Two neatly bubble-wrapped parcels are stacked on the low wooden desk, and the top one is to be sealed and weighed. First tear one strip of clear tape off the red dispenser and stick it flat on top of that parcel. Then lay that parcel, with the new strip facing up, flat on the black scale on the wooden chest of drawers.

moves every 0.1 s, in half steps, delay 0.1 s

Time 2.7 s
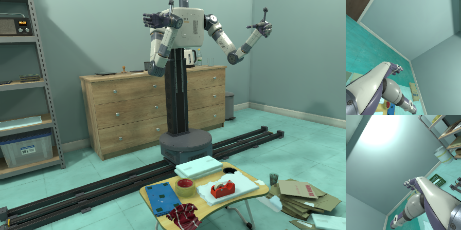C515 R476457571502502400400500498096t515488623i521606624m504606625r487607622l472604602e467530640 L616477598415508448447482583096t515512623i521394624m504394625r487393622l472396602e615520704

hold
B500497500
B500488500
B500476500
B501464500
B501454500
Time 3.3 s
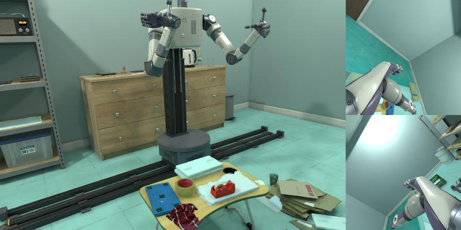C515 R472457569502502400400500498096t515488623i521606624m504606625r487607622l472604602e463530637 L612477596415508448447482583096t515512623i521394624m504394625r487393622l472396602e611520702

B501445500
B501439500
B501435500
B501432500
B502433500
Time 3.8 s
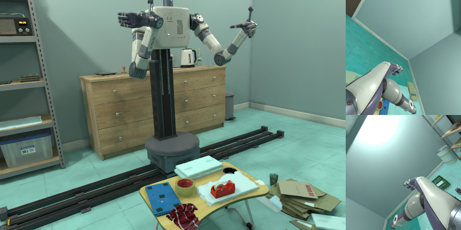C515 R445457552502502400400500498096t515488623i521606624m504606625r487607622l472604602e439530622 L585477579415508448447482583096t515512623i521394624m504394625r487393622l472396602e587520686

B502436500
B501441500
B500449500
B501456500
B501467500
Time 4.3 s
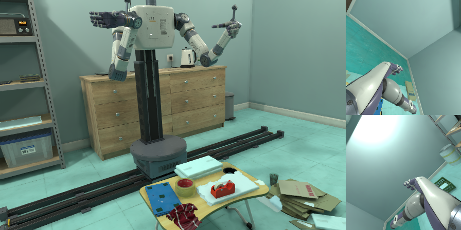C515 R418458535502502400400500498096t515488623i521606624m504606625r487607622l472604602e411530605 L558477562415508448447482583096t515512623i521394624m504394625r487393622l472396602e559520669

B500478500
hold
hold
hold
hold
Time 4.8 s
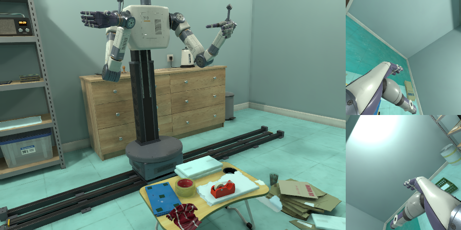C515 R412457531502502400400500498096t515488623i521606624m504606625r487607622l472604602e402530600 L552477558415508448447482583096t515512623i521394624m504394625r487393622l472396602e551520664

hold
hold
hold
hold
hold
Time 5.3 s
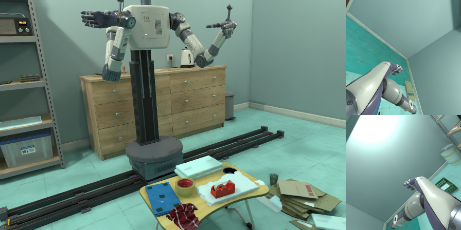C515 R412457531502502400400500498096t515488623i521606624m504606625r487607622l472604602e403530600 L552477558415508448447482583096t515512623i521394624m504394625r487393622l472396602e551520664

hold
hold
R500502500 L500502500
R500508500e500508500 L500508500e500508500
R500516500e500516500 L500516500e500518500
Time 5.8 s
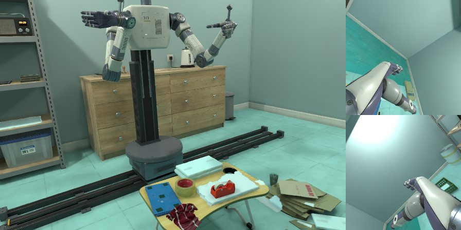C515 R412457531502502400400500498096t515488623i521606624m504606625r487607622l472604602e403530600 L552477558415508448447482583096t515512623i521394624m504394625r487393622l472396602e551520664

R500524500e501526498 L500524500e500526500
R500530500e501530498 L500530500e500530500
R500536500e501538498 L500538500e500538500
R500542500e500542500 L500542500e500542500
R500548500e499546504 L500548500e499546502
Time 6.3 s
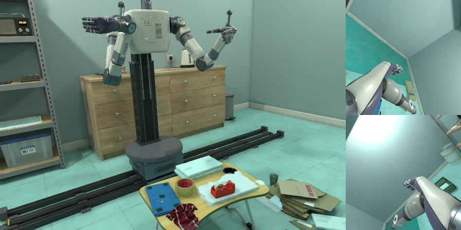C515 R412465531502502400400500498096t515488623i521606624m504606625r487607622l472604602e402536600 L552485558415508448447482583096t515512623i521394624m504394625r487393622l472396602e551526664

R500554500e496550511 L500554500e497548503
R500556500e496550511 L500556500e497550503
R500550500e499548504 L500550500e499548502
R500546500e500546500 L500546500e500546500
R500544500e501544498 L500546500e500544500
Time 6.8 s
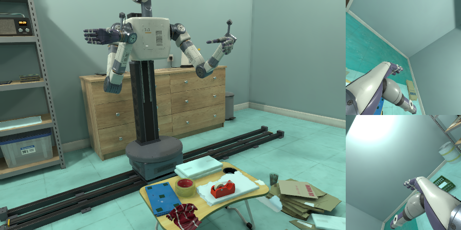C515 R412478531502502400400500498096t515488623i521606624m504606625r487607622l472604602e402548602 L552498558415508448447482583096t515512623i521394624m504394625r487393622l472396602e550538665

R500544500e500544500 L500544500e500544500
R500544500e500544500 L500544500e500544500
R500544500e501544498 L500542500e501544498
R500546500e501546498 L500544500e500544500
R500546500e500546500 L500546500e500544500
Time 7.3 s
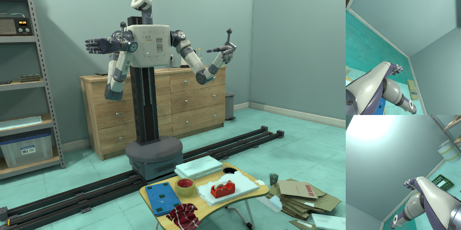C515 R412489531502502400400500498096t515488623i521606624m504606625r487607622l472604602e402560602 L552509558415508448447482583096t515512623i521394624m504394625r487393622l472396602e550549665

R500544500e500544500 L500546500e500544500
R500542500e503544499 L500544500e500544500
R500542500e501544496 L500542500e501544498
R500546500e500546500 L500546500e500546500
R500546500e500546500 L500546500e500546500
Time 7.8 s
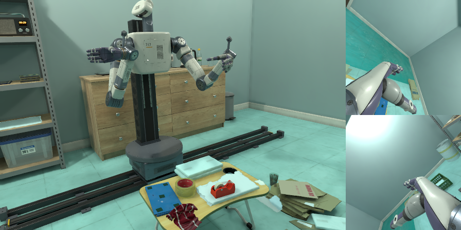C515 R412500531502502400400500498096t515488623i521606624m504606625r487607622l472604602e402571601 L552520558415508448447482583096t515512623i521394624m504394625r487393622l472396602e550560665

R500544500e500544500 L500544500e500544500
R500544500e501544498 L500542500e501542498
R500546500e499546502 L500546500e500544500
R500546500e499546502 L500546500e500544500
R500544500e500544500 L500546500e500544500
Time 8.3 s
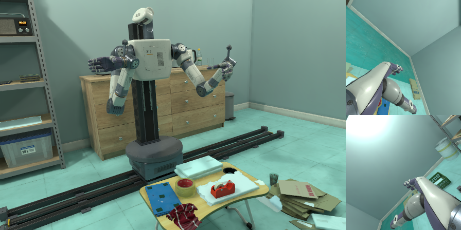C515 R412511531502502400400500498096t515488623i521606624m504606625r487607622l472604602e402582602 L552530558415508448447482583096t515512623i521394624m504394625r487393622l472396602e550572664

R500542500e501542498 L500542500e500542500
R500542500e501542498 L500542500e501542498
R500542500e501544498 L500542500e501544498
R500544500e501544498 L500544500e500544500
R500548500e499546502 L500546500e500546500
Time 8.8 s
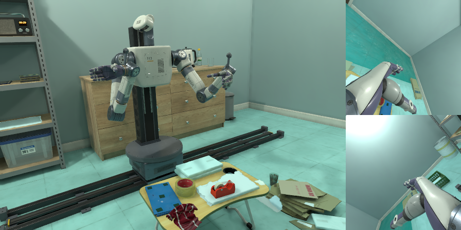C515 R412522531502502400400500498096t515488623i521606624m504606625r487607622l472604602e402593601 L552542558415508448447482583096t515512623i521394624m504394625r487393622l472396602e550583664

R500548500e499546502 L500548500e500546500
R500542500e501544498 L500544500e500544500
R500542500e503544499 L500542500e500544500
R500544500e501544498 L500542500e500544500
R500546500e500546500 L500546500e500544500
